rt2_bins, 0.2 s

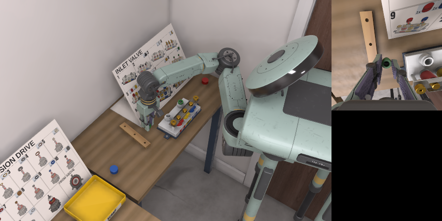R 615 -56 842, 1 1 -100, -46 -89 -1, 22. Base. Camera 175 967 2178, 22 -63 -75, -94 -35 2

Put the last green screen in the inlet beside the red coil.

0 110 97 134 128 128 147 232 128 128 128
